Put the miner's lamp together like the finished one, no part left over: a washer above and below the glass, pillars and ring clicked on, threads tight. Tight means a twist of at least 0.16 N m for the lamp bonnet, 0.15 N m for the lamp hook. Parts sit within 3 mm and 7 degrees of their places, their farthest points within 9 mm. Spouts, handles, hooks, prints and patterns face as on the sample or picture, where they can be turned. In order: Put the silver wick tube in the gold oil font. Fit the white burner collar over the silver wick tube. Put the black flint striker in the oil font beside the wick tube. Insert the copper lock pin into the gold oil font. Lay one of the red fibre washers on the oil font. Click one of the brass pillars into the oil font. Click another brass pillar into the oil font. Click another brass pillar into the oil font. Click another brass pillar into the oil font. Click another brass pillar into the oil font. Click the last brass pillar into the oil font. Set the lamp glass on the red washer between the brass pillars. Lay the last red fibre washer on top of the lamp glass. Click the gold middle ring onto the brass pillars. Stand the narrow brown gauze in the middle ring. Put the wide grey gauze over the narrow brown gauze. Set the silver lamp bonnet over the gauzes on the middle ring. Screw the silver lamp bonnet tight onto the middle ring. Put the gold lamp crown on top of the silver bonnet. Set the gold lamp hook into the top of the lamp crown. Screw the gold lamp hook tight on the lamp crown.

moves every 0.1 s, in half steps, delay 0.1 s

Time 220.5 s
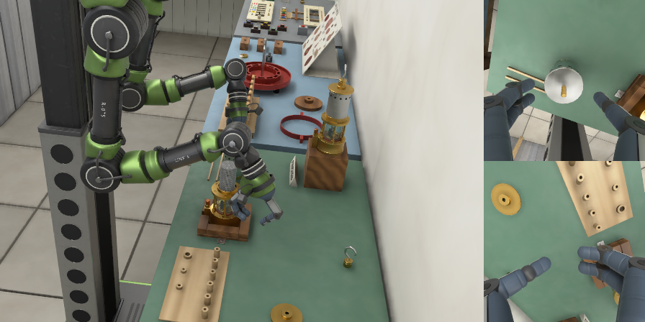C533 R522719523500600500411500546034t500474630i512525630m488525631e425692535 L509731638500600500523500403084t500551645i512450647m488450647e422690640

L498544501
hold
L498506501
hold
hold
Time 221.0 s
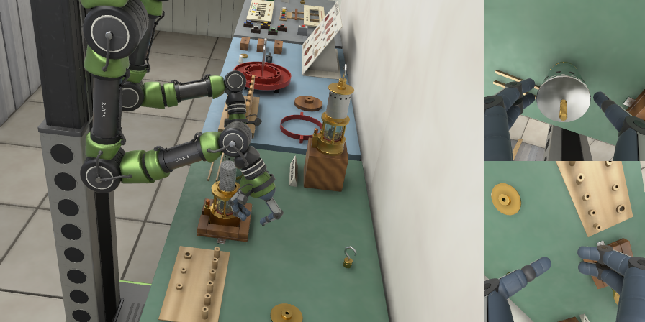C533 R522719523500600500411500546034t500474630i512525630m488525631e425692535 L509740638500600500523500403084t500551645i512450647m488450647e421689639

Lt500496500i500503500m500504500
Lt500495500i500504500m500505500
Lt500495500m500505500
Lt500495500i500504500m500505500
Lt500495500i500504500m500505500
Lt500495500i500504500m500505500
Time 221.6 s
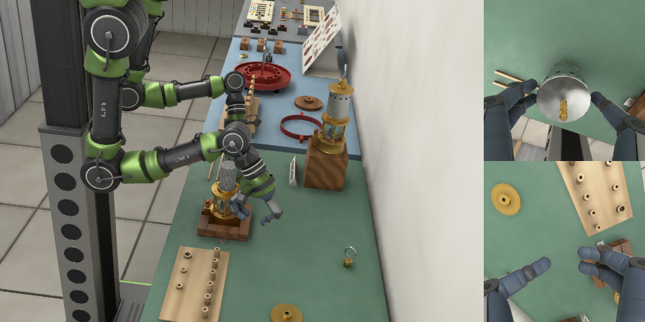C533 R522719523500600500411500546034t500474630i512525630m488525631e425692535 L509740638500600500523500403074t500546645i512454647m488455647e421689639

Lt500495500i500504500m500505500
Lt500495500i500505500m500505500
Lt500495500i500505500m500505500
Lt500501500i500505500m500499500
Lt500496500i500503500m500503500
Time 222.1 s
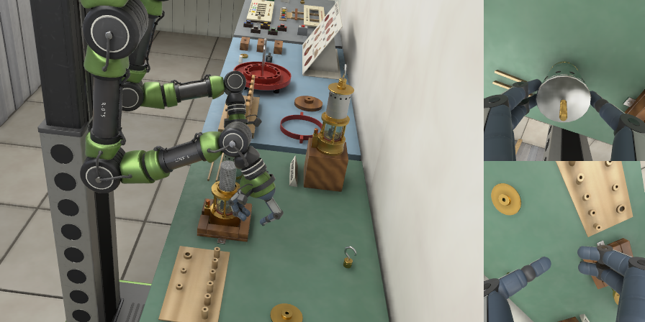C533 R522719523500600500411500546034t500474630i512525630m488525631e425692535 L509740638500600500523500403062t500540646i512461647m488460647e421689639

Lt500487498i500509499m500510499
Lt500478495i500514497m500517497
Lt500477495i500517497m500518497
L499498503t500477495i500518497m500519497
Li500519497
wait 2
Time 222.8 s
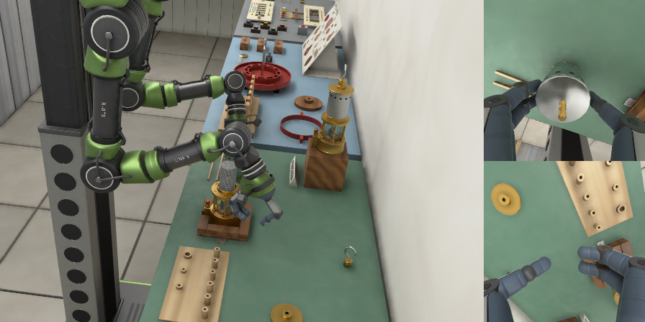C533 R522719523500600500411500546034t500474630i512525630m488525631e425692535 L509740638500600500523500403060t500538645i512461647m488461647e421689639

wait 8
L499496498
L497480499
L499460498
L500430494
L504406483
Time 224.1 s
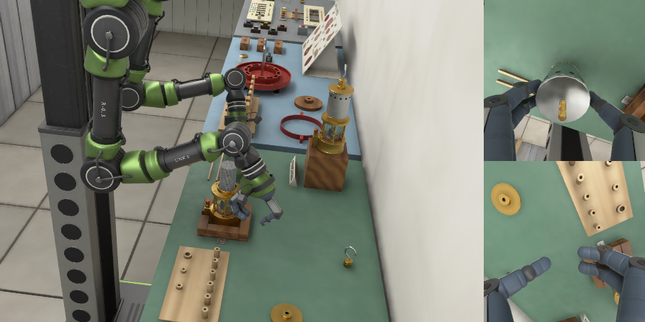C533 R522719523500600500411500546034t500474630i512525630m488525631e425692535 L510734638500600500523500403060t500538645i512461647m488461647e421690640

L510398457
L517402430
L524408410
L526414401500500500500
L522414396
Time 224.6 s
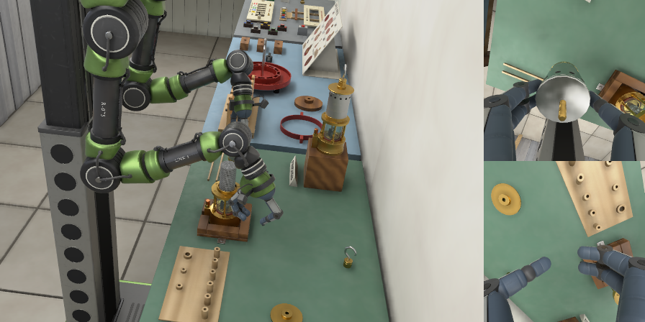C533 R522719523500600500411500546034t500474630i512525630m488525631e425692535 L513716626500600501523501403060t500538645i512461647m488461647e427691644

L517416394
L508414393
L498414395
L488414397
L477416397
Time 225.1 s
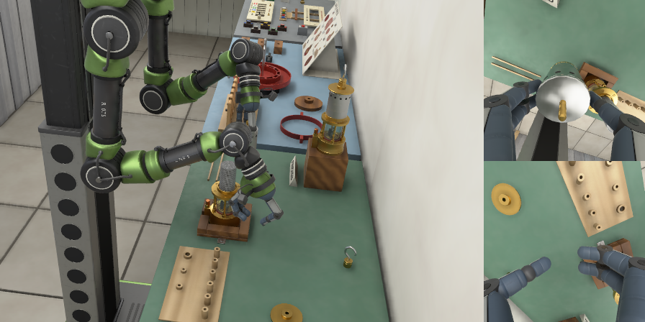C533 R522719523500600500411500546034t500474630i512525630m488525631e425692535 L516698603500600501523501403059t500538645i512461647m488461647e445693645

L467416399
L461416399
L457416396496498500500
L457424396495498498500
L462464418
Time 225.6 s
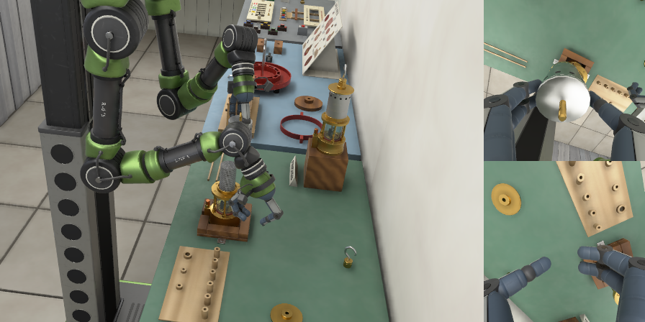C533 R522719523500600500411500546034t500474630i512525630m488525631e424692535 L509680580500600500523500403059t500538645i512461647m488461647e461691633

L467512447501500502500
L479542476
L489544494
L496528502
hold
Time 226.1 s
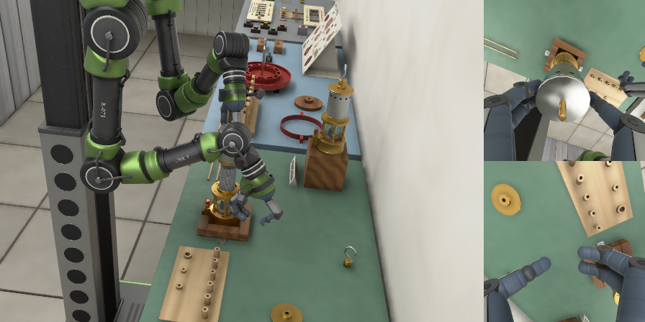C533 R521719523500600500411500546034t500474630i512525630m488525631e424692535 L504684571500600500524500403059t500538645i512461647m488461647e460691630

hold
hold
hold
L496502500
L493512499
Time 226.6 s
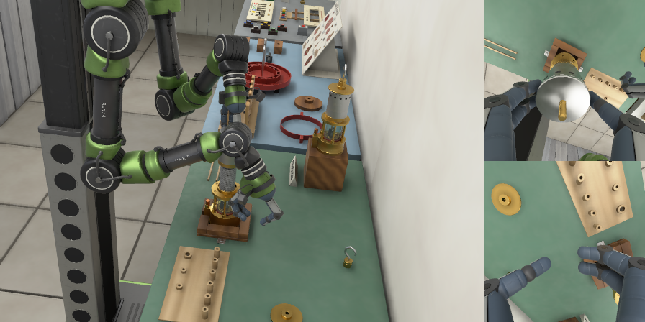C533 R522719522500600500411500546034t500474630i512525630m488525631e425692535 L504684571500600500524500403059t500538645i512461647m488461647e460691631

L493540499
L496568500
L498582501
L498580501
L498564501500500500500
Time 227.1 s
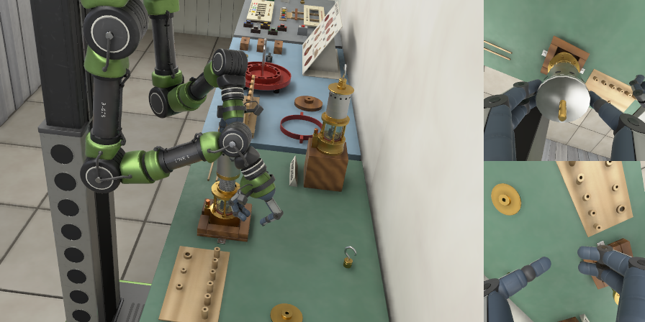C533 R521719523500600500411500546034t500474630i512525630m488525631e424692535 L504698570500600500524501403059t500538645i512461647m488461647e452693638

L496546502
L496526502
hold
hold
hold
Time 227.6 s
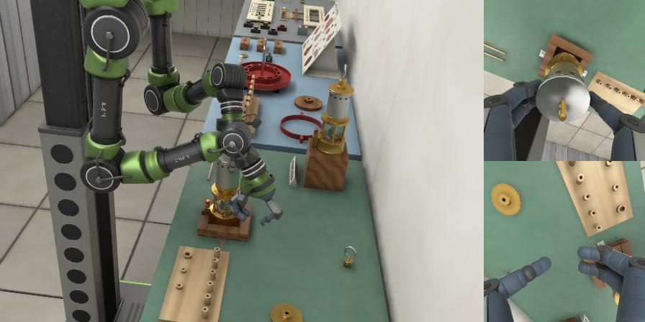C533 R522719523500600500411500546034t500474630i512525630m488525631e425692535 L503704570500600501524501403059t500538645i512461647m488461647e450693641

hold
L499500503
L501502502
L501504502
L498506501
L498506501
L498504501
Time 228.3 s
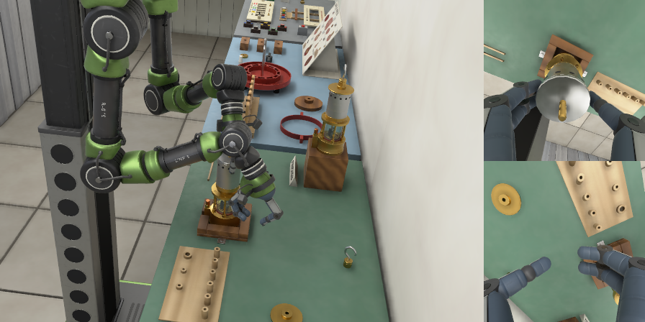C533 R522719523500600500411500546034t500474630i512525630m488525631e425692535 L504705571499600500524501403059t500538645i512461647m488461647e449693642

L498504501
hold
L498500501
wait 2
Lt500489498i500510499m500510499
L501494502495502498500t500501500i500501500m500501500
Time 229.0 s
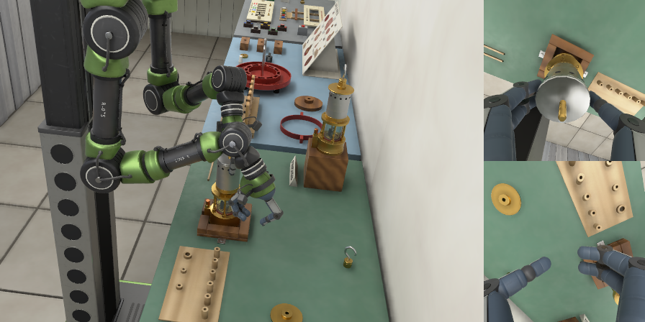C533 R522719523500600500411500546034t500474630i512525630m488525631e425692535 L504706571499600501524501403060t500538645i512461647m488461647e449693642

L506486504485504495500t500501500i500499500m500499500
L514476507474506494500t500502500i500497500m500497500
L518476517460510493500t500503500i500496500m500497500
L519480525450512490500t500508500i500494500m500495500
L513494531444512491500i500496500
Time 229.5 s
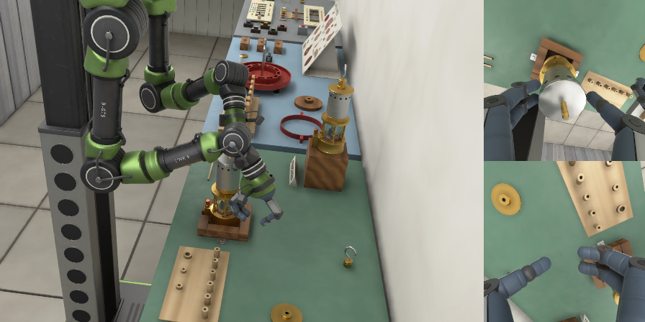C533 R522719522500600500411500546034t500474630i512525630m488525631e425692535 L507703572503598480518480404070t500543645i512456647m488456647e443693648

L507506534443512489500t500504500m500498500
L500518532449510491500
L499524524456508492500
L497524514468506496500
L499520507481504497500
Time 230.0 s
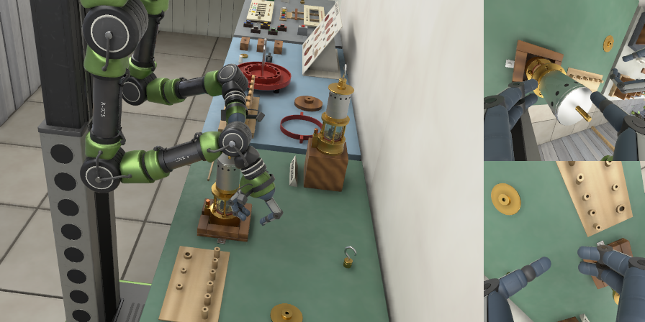C533 R521719523500600500411500546034t500474630i512525630m488525631e425692535 L508706577506584446509446416076t500547645i512454647m488454647e426690653

L499512503
L500506500497500499500
hold
Lt500499501
hold
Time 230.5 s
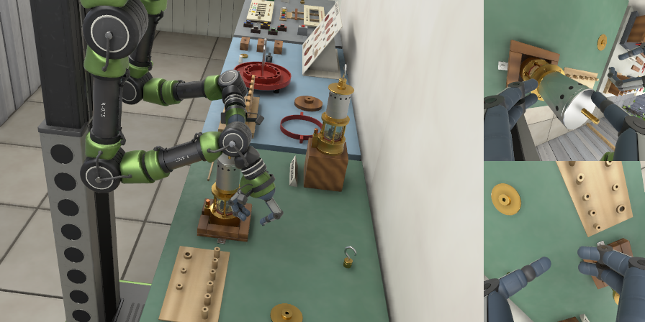C533 R521719523500600500411500546034t500474630i512525630m488525631e425692535 L508707578506582443508442419077t500548645i512454647m488454647e424690652

L497502497
L489502489
L475502480
L450502484
L430502499
L431502531t500498500
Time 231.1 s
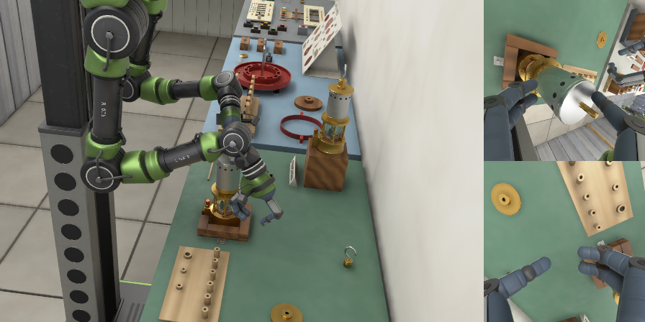C533 R522719523500600500411500546034t500474630i512525630m488525631e425692535 L502707575506582443508442419078t500549646i512454647m488454647e420688656

L449502560t500497500
L489502574
L526502569t500496500
L560502540t500496500
L576504505t500496500
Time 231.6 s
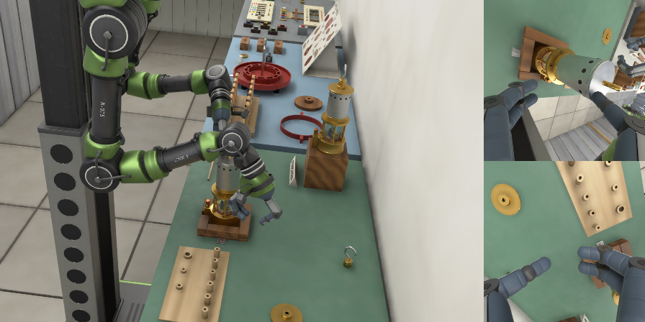C533 R521719523500600500411500546034t500474630i512525630m488525631e425692535 L501707588506581442508442419077t500548646i512454647m488454647e413686651

L565504464t500496500
L541504438
L497504425
L459504432
L431504464
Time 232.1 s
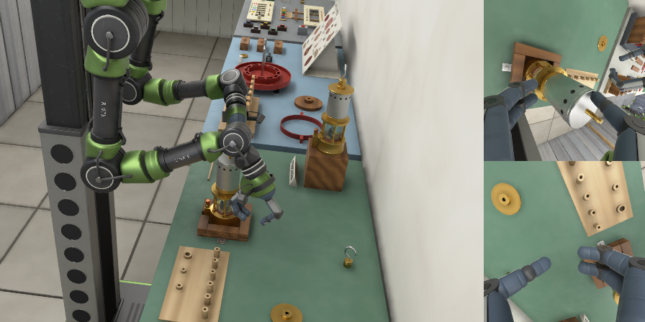C533 R522719523500600500411500546034t500474630i512525630m488525631e425692535 L507707577506581442508442419076t500547645i512454647m488454647e423690653

L418504501
L432504541
L461504568
L505504574
L542504560t500495501
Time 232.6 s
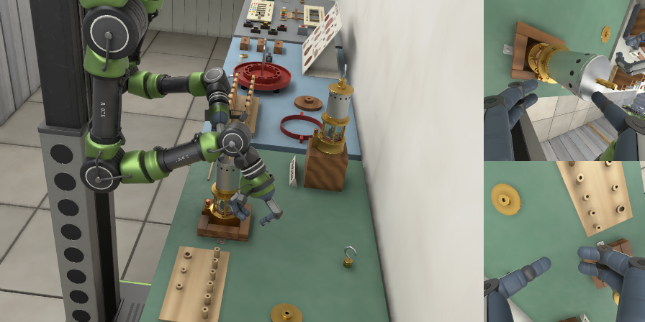C533 R521719523500600500411500546034t500474630i512525630m488525631e425692535 L497707584507581442508442419077t500548645i512454647m488454647e410685655

L569504526
L576504490
L556504453t500495500
L525504429
L481504428
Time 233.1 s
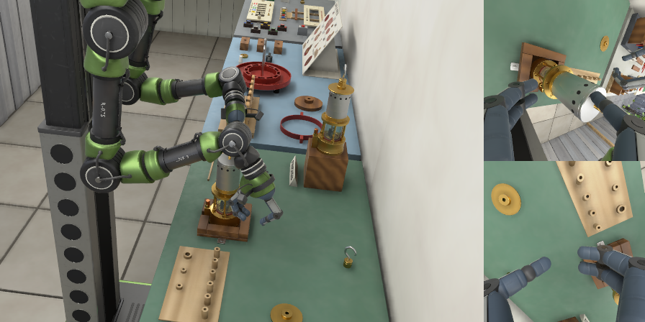C533 R522719523500600500411500546034t500474630i512525630m488525631e425692535 L509707582506581442508442419075t500546646i512454647m488454647e423690651

L446504442
L424504477
L420504516
L442506554t500497500
L477506575
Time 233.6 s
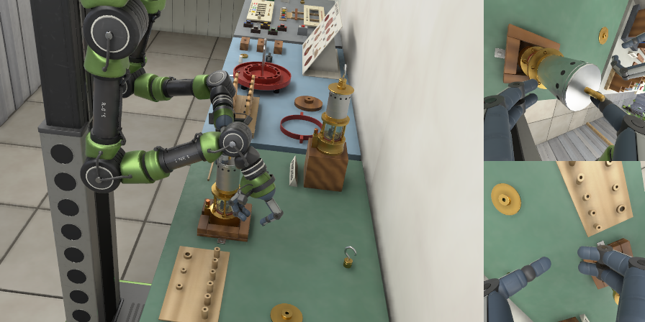C533 R521719523500600500411500546034t500474630i512525630m488525631e425692535 L497707579506582442508442419076t500547645i512454647m488454647e414686658

L520504570
L556504551
L574504511
L572504475
L545504440
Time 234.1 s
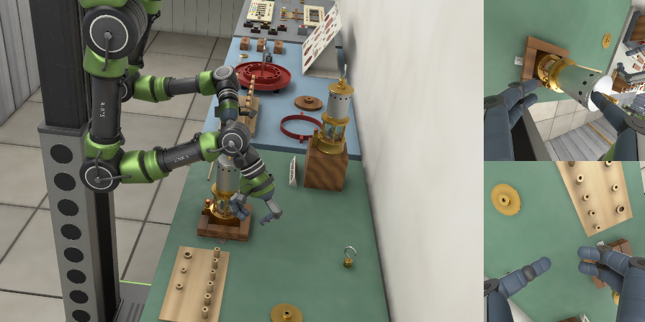C533 R521719523500600500411500546034t500474630i512525630m488525631e425692535 L507708586506581442508442419076t500547645i512454647m488454647e419689650

L508504425
L465504432
L433504454t500497501
L420504494
L425504533t500497501
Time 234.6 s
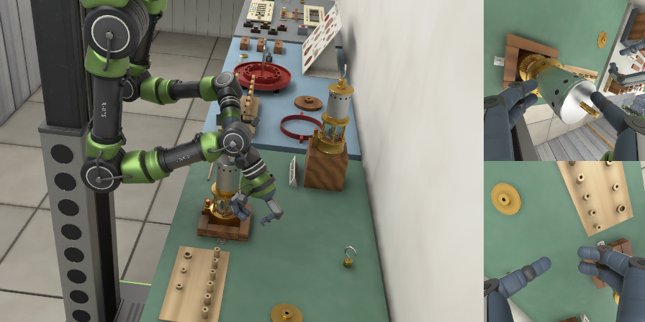C533 R522719523500600500411500546034t500474630i512525630m488525631e425692535 L503708575506582442508442419076t500547645i512454647m488454647e422689655

L457504563
L495504576
L537504563t500495500
L565504538
L574504495t500495500
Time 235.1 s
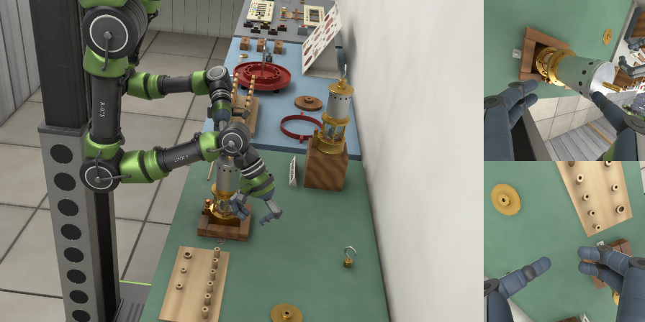C533 R521719523500600500411500546034t500474630i512525630m488525631e425692535 L501708588506581442508442419077t500548646i512454647m488454647e413687651

L566504460t500495500
L531504433
L492504423
L450504441
L424506469
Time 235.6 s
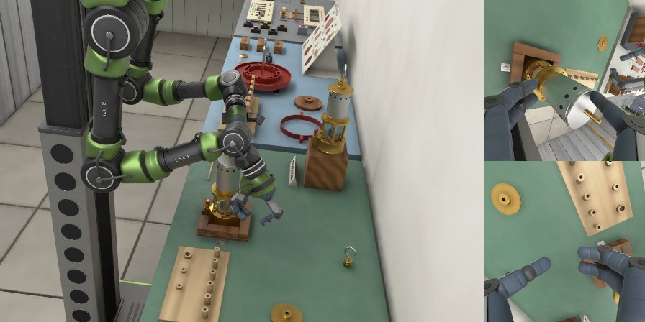C533 R522719523500600500411500546034t500474630i512525630m488525631e425692535 L508708578506581442508442419075t500546645i512454647m488454647e424690652

L420506511t500497500
L435504546
L473504570
L511504573
L550504553
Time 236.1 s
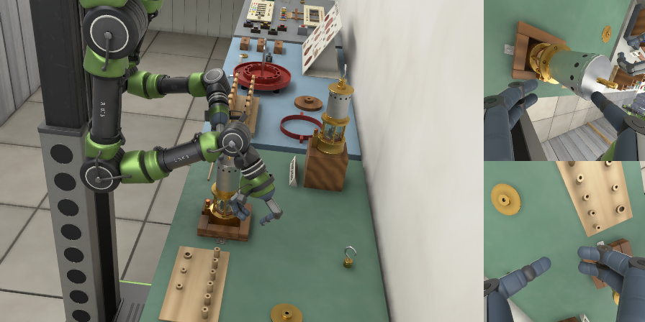C533 R521719523500600500411500546034t500474630i512525630m488525631e425692535 L497708585506581442508442419076t500547645i512454647m488454647e410685655

L572504522
L570504480
L553504450
L523502441
L498502449
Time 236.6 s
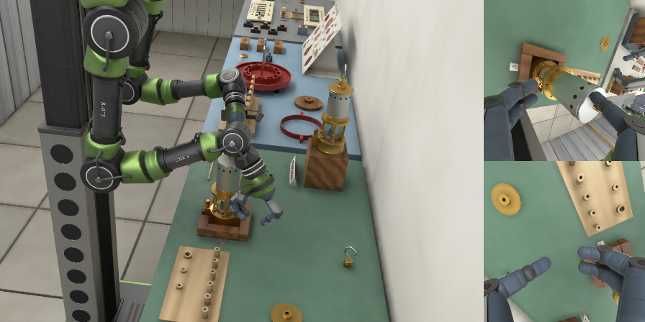C533 R522719523500600500411500546034t500474630i512525630m488525631e425692535 L509708583506581442508442419075t500546645i512454647m488454647e421689650

L488504466
Lt500498501
hold
hold
hold
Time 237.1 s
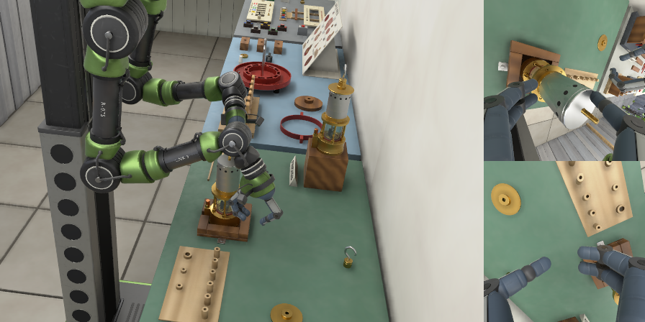C533 R521719523500600500411500546034t500474630i512525630m488525631e425692535 L508708578506581442508442419075t500546646i512454647m488454647e424690652

L497498497504500500500t500498500
L496490495510500502500t500499500
L496482491519500503500
L498476486529498503500
L497476477543498504500
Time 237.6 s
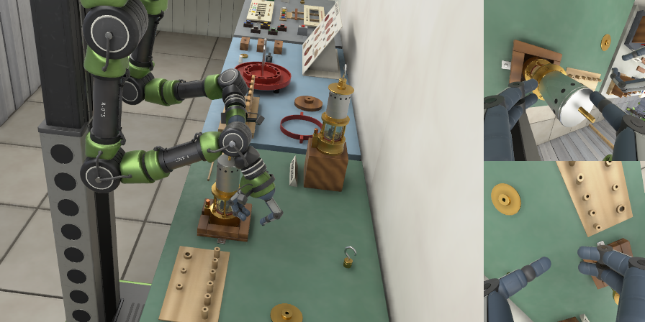C533 R521719523500600500411500546034t500474630i512525630m488525631e425692535 L508707577505585448509447415074t500546646i512454647m488454647e426690653

L494480470552496506500t500501500
L487488469557496507500
L481498471555494508500t500502500
L478508479548494506500t500501500
L479516487541496505500
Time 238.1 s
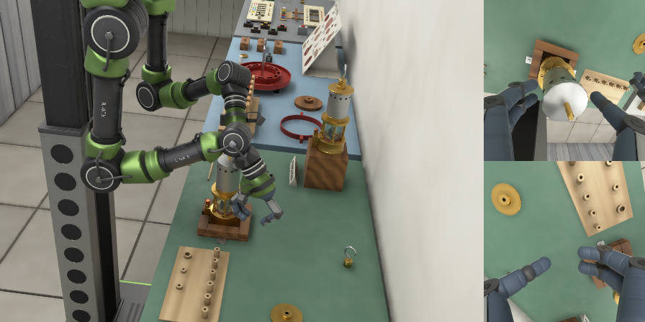C533 R522719523500600500411500546034t500474630i512525630m488525631e425692535 L506705572502599484513483402076t500547646i512454647m488454647e443693648

L484516493528498504500
L488512498516498502500
hold
hold
hold
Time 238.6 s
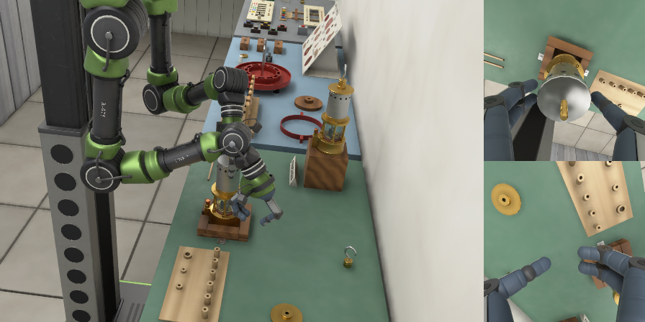C533 R521719523500600500411500546034t500474630i512525630m488525631e425692535 L504707571500600500515500401076t500547646i512454647m488454647e449693643

hold
Lt500496500i500504500m500505500
hold
Lt500495500i500505500m500505500
Lt500495500i500505500m500505500
Lt500495500i500505500m500505500
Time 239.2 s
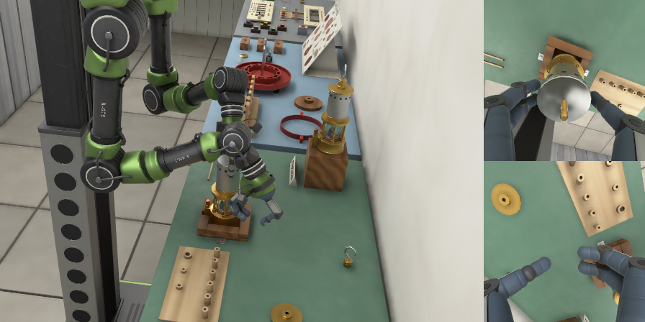C533 R522719523500600500411500546034t500474630i512525630m488525631e425692535 L504707571500600500515500401067t500542646i512459647m488459647e449693643

Lt500500499i500505500m500505500
L499500503t500499500i500501500m500501500
Lt500491499i500506499m500506499
Lt500481497i500512498m500512498
Lt500476495i500517497m500517497
hold
Lt500476495i500518497m500518497
hold
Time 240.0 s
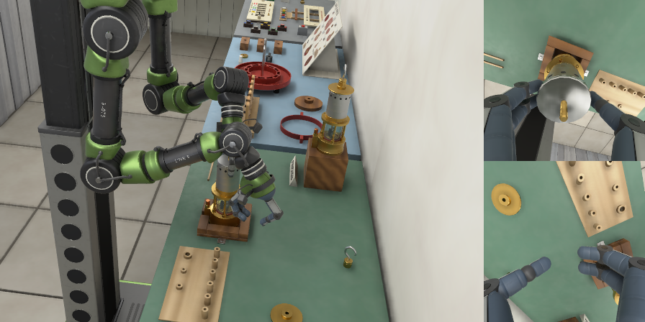C533 R522719522500600500411500546034t500474630i512525630m488525631e425692535 L504708571500600500515500401060t500539645i512462647m488462646e449693643

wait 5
L498498501500508500500
L498498501500522500500
L499498503500530500500
L499498503499532498500
L499498503499528498500
L498498501500522500500
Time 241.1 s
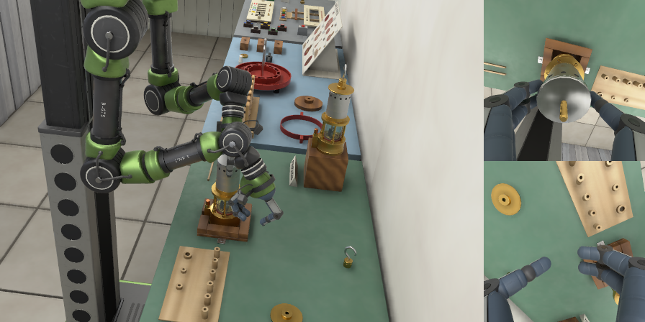C533 R522719523500600500411500546034t500474630i512525630m488525631e425692535 L504708571500600500501500400060t500539645i512462647m488462646e450693642

L499498503500518500500
L499498503500514500500
hold
hold
hold
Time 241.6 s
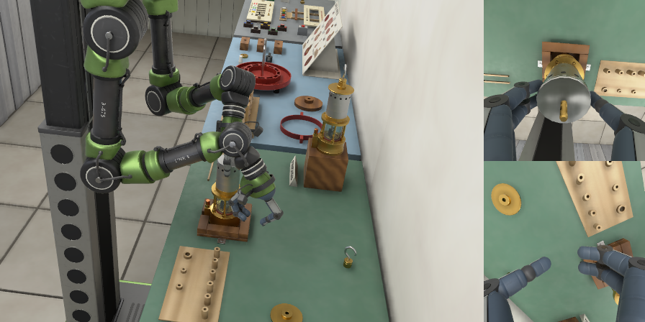C533 R522719522500600500411500546034t500474630i512525630m488525631e425692535 L504708571500600500487500401060t500539645i512462647m488462646e451693640

L499498503500514500500
L499498503500528500500
L499498503500534500500
L498498501500530500500
L498498501500524500500
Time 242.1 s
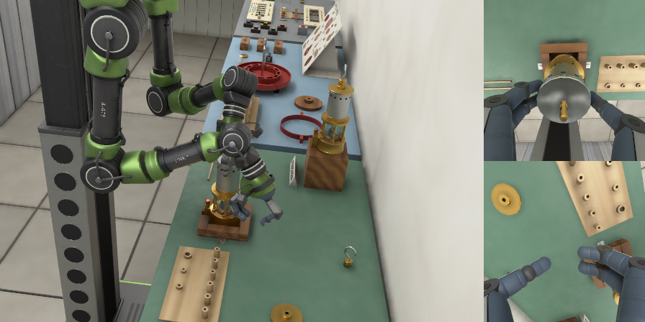C533 R522719522500600500411500546034t500474630i512525630m488525631e425692535 L504708571500600500473500404060t500539645i512462647m488462646e453693639

L498498501498520501500
L498498501498516501500
L498498501500512500500
L498498501500508500500
hold
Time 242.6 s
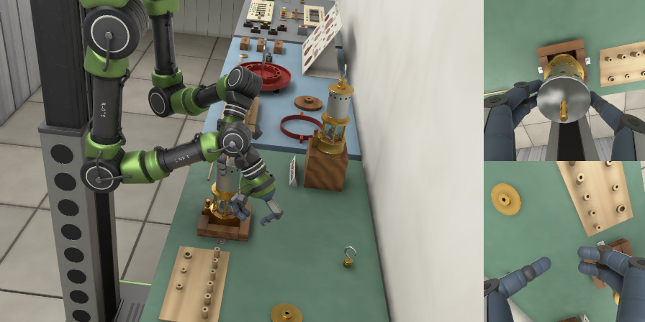C533 R522719523500600500411500546034t500474630i512525630m488525631e425692535 L504708571500600500462500408060t500539645i512462647m488462646e454693638

hold
hold
L498498501499508498500
L498498501499512498500
L498498501500514500500
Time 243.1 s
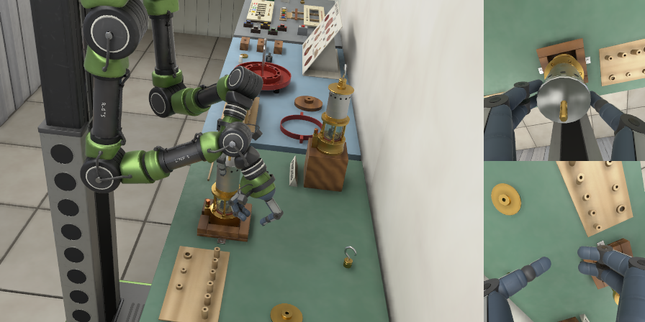C533 R522719523500600500411500546034t500474630i512525630m488525631e425692535 L504708571500600500459500409060t500539645i512462647m488462646e454693638

L498498501500514500500
L498498501500512500500
hold
L498498501500506500500
hold
